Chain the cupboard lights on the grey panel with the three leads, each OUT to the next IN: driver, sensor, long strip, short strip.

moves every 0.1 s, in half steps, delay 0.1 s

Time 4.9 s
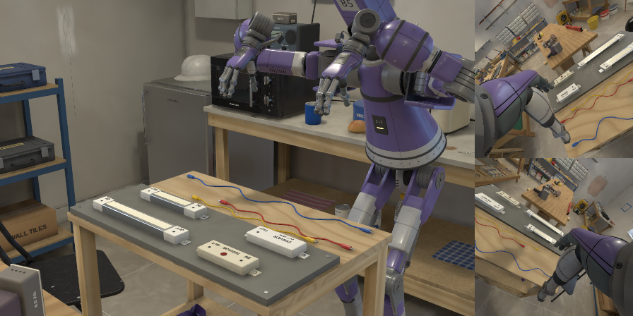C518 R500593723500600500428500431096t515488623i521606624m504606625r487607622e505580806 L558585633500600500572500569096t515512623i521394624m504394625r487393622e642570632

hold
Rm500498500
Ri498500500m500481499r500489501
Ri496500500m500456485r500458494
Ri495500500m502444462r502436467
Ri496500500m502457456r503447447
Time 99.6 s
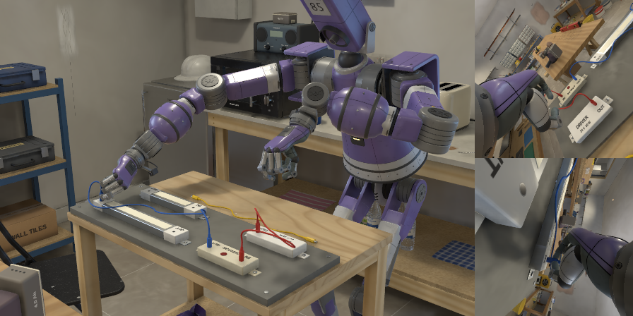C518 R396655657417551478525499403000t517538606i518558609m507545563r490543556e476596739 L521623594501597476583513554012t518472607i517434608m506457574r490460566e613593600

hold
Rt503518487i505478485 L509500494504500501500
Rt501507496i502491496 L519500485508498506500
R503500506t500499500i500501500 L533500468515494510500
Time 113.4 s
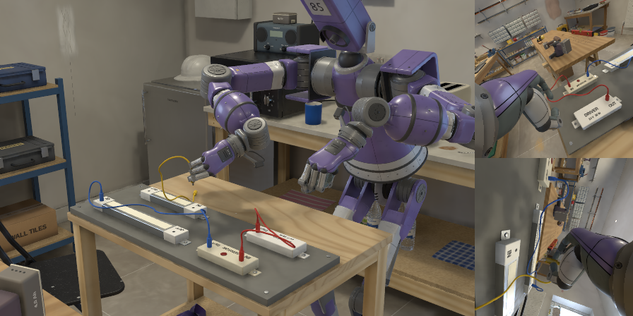C518 R463636643415547524472500404001t518534606i519556608m506545562r490543556e480586717 L540623575481597512575507566012t518472607i517434608m506457574r490460566e640593603

R500564500504500513500
R500568500504498518500
R503556500504498516500e516534476
R500532500503500511500
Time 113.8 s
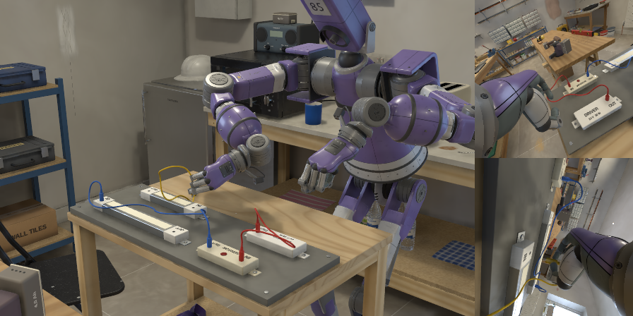C518 R463648643411537525473500404001t518534606i519556608m506545562r490543556e483594713 L540623575481597512575507566012t518472607i517434608m506457574r490460566e640593603

R500512500i501495497
R500508500
hold
R500500500
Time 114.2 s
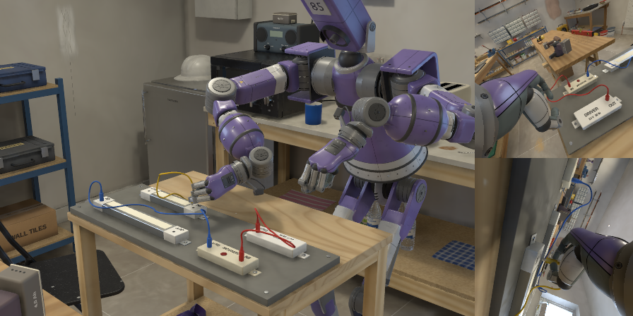C518 R463651643410534526473500404001t518534606i519556608m506545562r490543556e484595712 L540623575481597512575507566012t518472607i517434608m506457574r490460566e640593603

hold
hold
hold
hold
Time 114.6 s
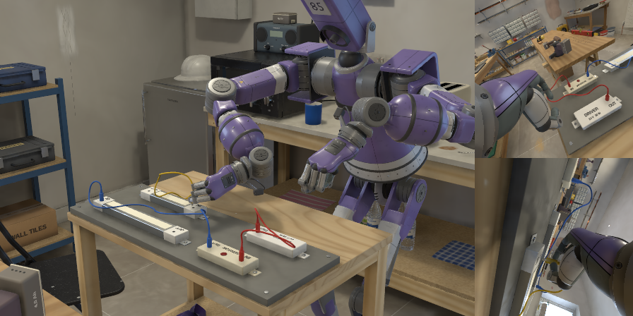C518 R463651643410534526473500404001t518534606i519556608m506545562r490543556e484595712 L540623575481597512575507566012t518472607i517434608m506457574r490460566e640593603

R501500499
R506502497
R511504495
R510506496
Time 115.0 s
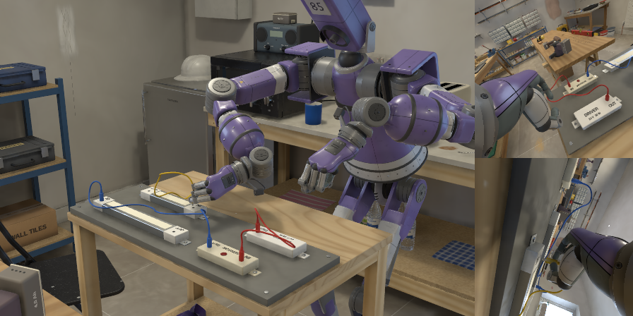C518 R463651642410534526473500404001t518534606i519556608m506545562r490543556e484596711 L540623575481597512575507566012t518472607i517434608m506457574r490460566e640593603

R504508499
R500508500
R497506500
R496504499
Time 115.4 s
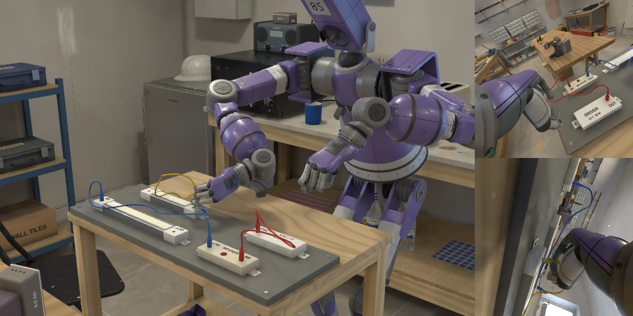C518 R464652642410534526473499404001t518534606i519556608m506545562r490543556e484597711 L540623575481597512575507566012t518472607i517434608m506457574r490460566e640593603

R493504498i501494497
Rt501507497i501493496
R499506501t502508496i501492495
R501506501t502509496i502491495
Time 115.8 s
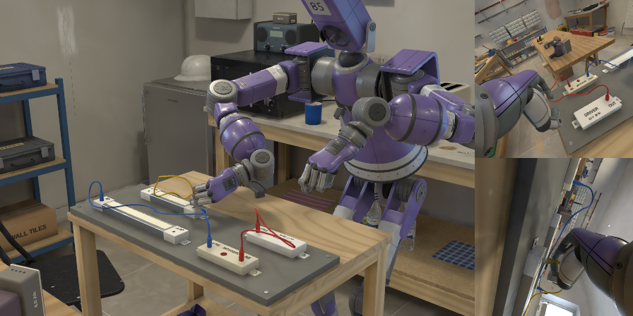C518 R463652642410534526473499404001t517534606i519556608m506545562r490543556e484597711 L540623575481597512575507566012t518472607i517434608m506457574r490460566e640593603

R504508501t502510495i502490494
Rt502511495
Rt503511495
hold
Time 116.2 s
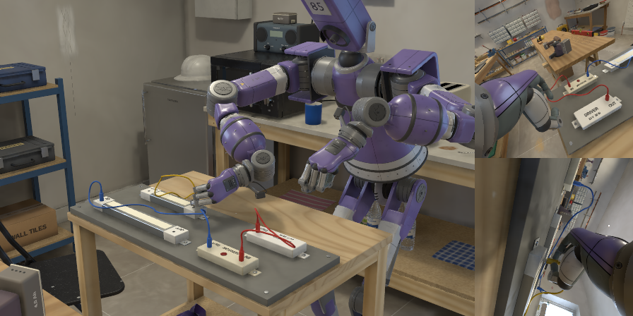C518 R464653642410534526473499404001t517535606i519556608m506545562r490543556e485597711 L540623575481597512575507566012t518472607i517434608m506457574r490460566e640593603

hold
R496504504
R494504506
R494504506
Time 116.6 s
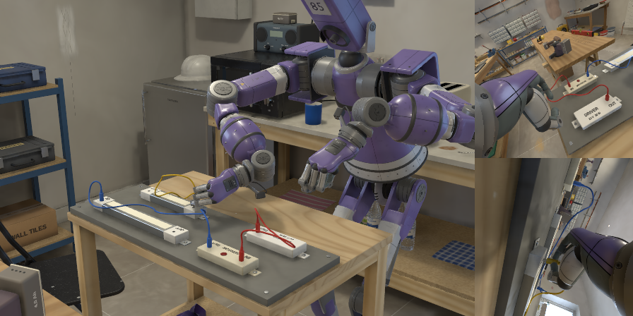C518 R464653642410534526473499404000t517535606i519556608m506545562r490543556e484597711 L540623575481597512575507566012t518472607i517434608m506457574r490460566e640593603

hold
R497504503501500501500
hold
R499504501
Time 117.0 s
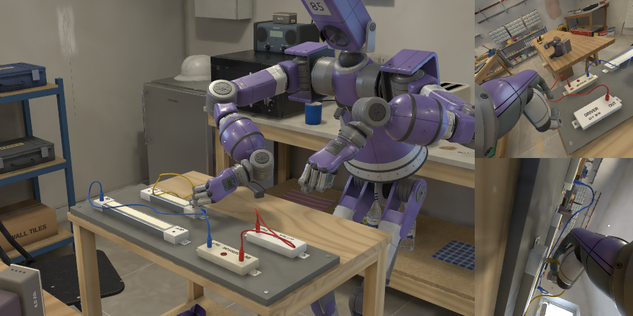C518 R463653642409534525473499404000t518535606i519556608m506545562r490543556e484597711 L540623575481597512575507566012t518472607i517434608m506457574r490460566e640593603

hold
hold
hold
Rt503517490i504484489m500500501
R500506503t504524483i506478482
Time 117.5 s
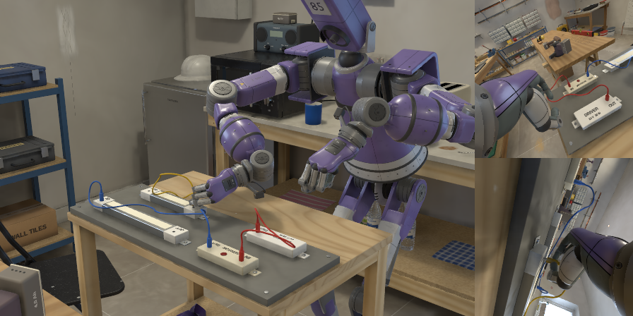C518 R463653642409533526473499404000t518535606i519556608m506545562r490543556e484597711 L540623575481597512575507566012t518472607i517434608m506457574r490460566e640593603

R500508503t504525483i506477482
Rt504526483i506476481
Rt504525483
Rm500500499
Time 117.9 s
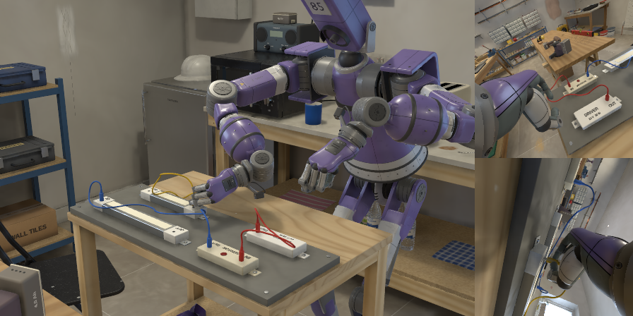C518 R463653643409533526473499404000t518536606i518556608m506545563r490543556e484597711 L540623575481597512575507566012t518472607i517434608m506457574r490460566e640593603

R499508501
R497510503
R499518504
R500524508
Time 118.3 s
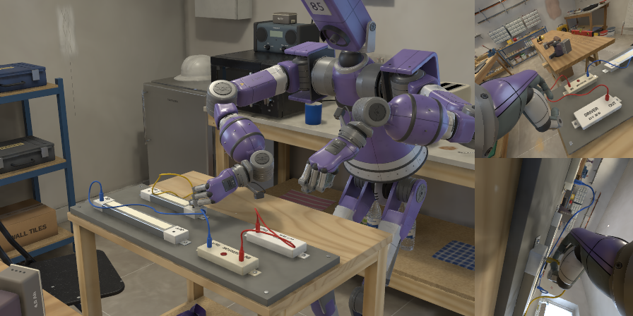C518 R463653642409533525473499404000t518536606i518556608m506545562r490543556e484598711 L540623575481597512575507566012t518472607i517434608m506457574r490460566e640593603

R500524508
R501526510
R501526510
hold
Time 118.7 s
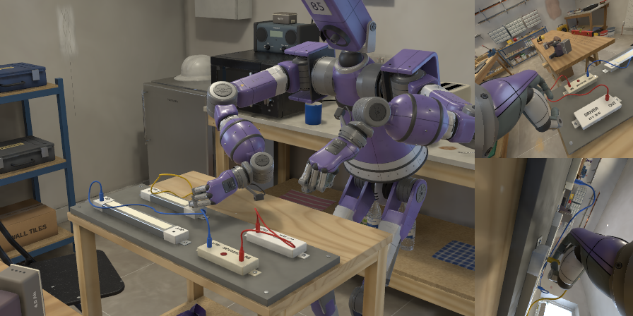C518 R463654643409533525473498404000t516537605i518557609m506545562r490543556e484599712 L541623575481597512575507566012t518472607i517434608m506457574r490460566e640593603

R500520508
hold
R501520510
hold
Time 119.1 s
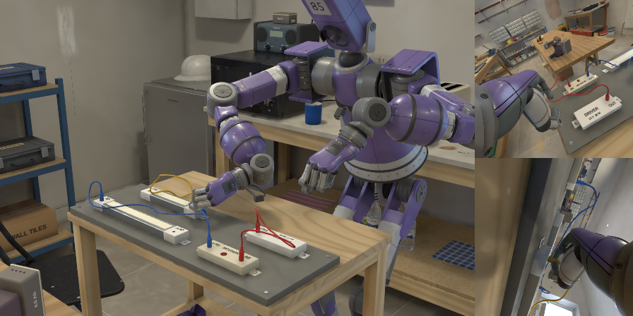C518 R463655643409533525473498404000t517537605i518557609m506545562r490543556e484599712 L540623575481597512575507566012t518472607i517434608m506457574r490460566e640593603

hold
R500512506
R499504504
R500498503
R499492501
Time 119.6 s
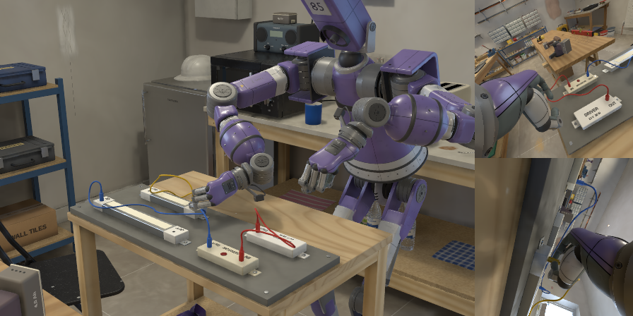C518 R463655643409534525473499404000t518537606i518557609m506545562r490543556e484599712 L540623575481597512575507566012t518472607i517434608m506457574r490460566e640593603

hold
R500494503
Rt502524482
hold
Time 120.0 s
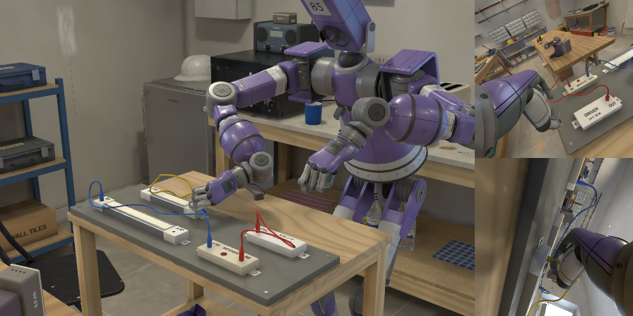C518 R463654643409533526473500404000t519537606i519557609m506545562r490543556e484599712 L540623575481597512575507566012t518472607i517434608m506457574r490460566e640593603

Rt501519487i504480486
Rt500507496i501492496
R501496501t500499500i499500500
R501498501t500498500i500501500
R501500501t500498500i500502500
R503500500t500498500i500502499
R506500500t500495500i499505499m500500502r500499502
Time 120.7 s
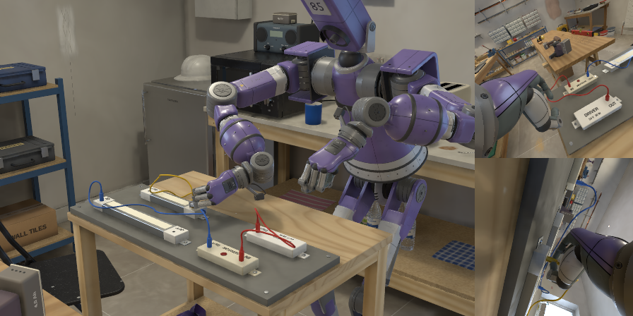C518 R463654643409533526473500404002t519535606i518559609m506545562r490543556e484599712 L540623575481597512575507566012t518472607i517434608m506457574r490460566e640593603

R510496499t499493500i499509498m500499506r500499505
R514488497i499506499m500498507r500497506
R521476493500498497500m500499508r500498506
R527468493500498494500m500500506r500499505
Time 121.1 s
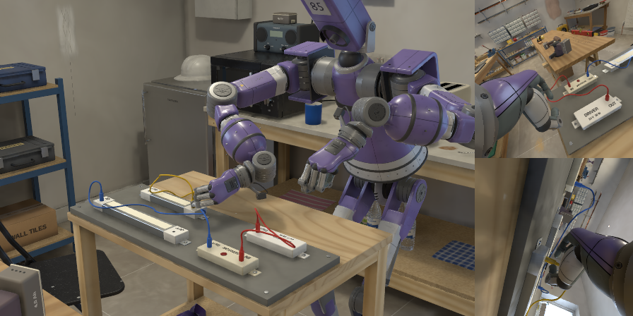C518 R466652643409534526473500404012t518528606i517567608m506543568r490541561e484598711 L540623575481597512575507566012t518472607i517434608m506457574r490460566e640593603

R524464499504494487500i500499500r500500504
R517464506507492479500m500500502e483460522
R510464510509488472500
R508464511508486468500m500500501
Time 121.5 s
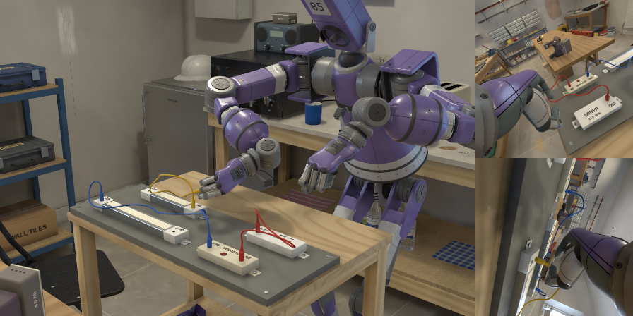C518 R470645642412543522478506403012t518528606i517566608m506543573r490540566e481591715 L540623575481597512575507566012t518472607i517434608m506457574r490460566e640593603

R505466514509484466500
R504464513509484466500
R504468513509486466500
R504468513511486465500
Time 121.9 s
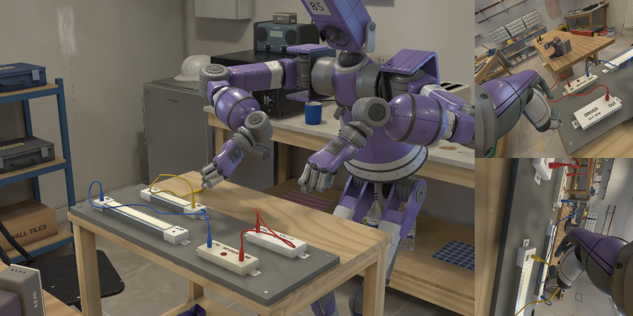C518 R472639645423561516492515402012t518528606i517566608m506543574r490540566e477583726 L540623575481597512575507566012t518472607i517434608m506457574r490460566e640593603

R503468511509484466500
R503466511509484466500e492468541
R503470514509486466500e494472539
R498474518509486466500
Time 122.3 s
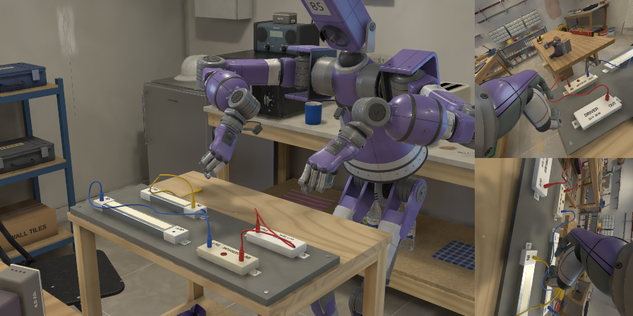C518 R473633647438577513507522403012t518528606i517566608m506543574r490540566e475577735 L540623575481597512575507566012t518472607i517434608m506457574r490460566e640593603

R491482525509486466500
R485490531511486465500
R481494538511484465500
R479498539509484466500
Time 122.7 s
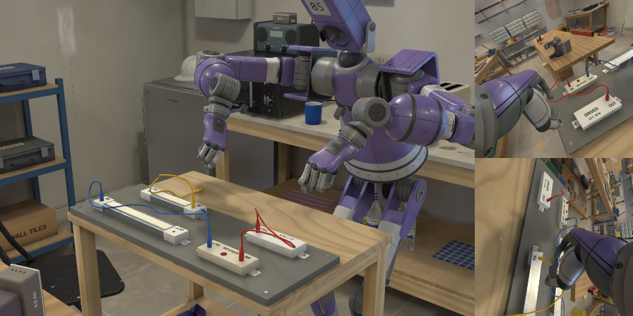C518 R472630653457589513523525406012t518528606i517566608m506543574r490540566e475577743 L540623575481597512575507566012t518472607i517434608m506457574r490460566e640593603

R479502539509486466500
R484506535509486466500
R488512531511484465500
R494518528511484465500
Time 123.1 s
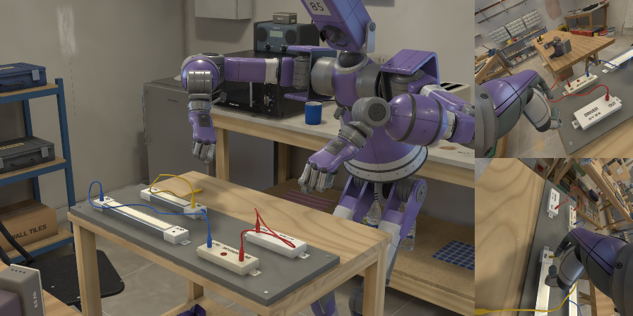C518 R469630661479597515539523411012t518528606i517566608m506543574r490540566e474580747 L540623575481597512575507566012t518472607i517434608m506457574r490460566e640593603

R495520524509484466500
R495522524510484468500
R495522524510484468500e500516477
R494524525510486468500
